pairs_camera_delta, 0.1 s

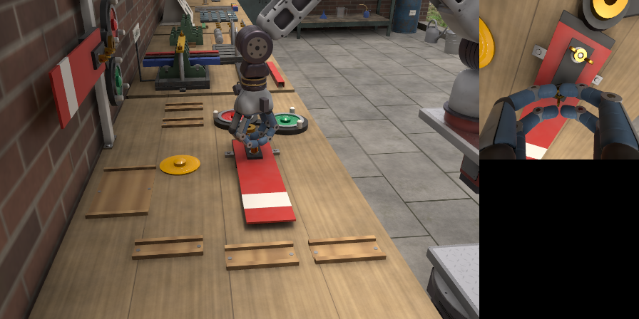R 37 -40 1076, 2 88 47, 85 -26 46, 3, tips 18 -10 129, 18 8 130, -18 9 130, -18 -9 130. Base. Camera 522, -1 -88 -47

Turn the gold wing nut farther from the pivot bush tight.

position x=+0 y=-1 z=+0 rotation rx=-0.3 ry=-27.4 rz=-14.5 grip=+9 thumb thumb_x=+0 thumb_y=-4 thumb_z=+1 index index_x=+0 index_y=+6 index_z=+0 middle middle_x=+0 middle_y=+6 middle_z=+0 ring ring_x=+0 ring_y=-6 ring_z=+0 | base forward=+0 left=+0 turn_left=+0.0
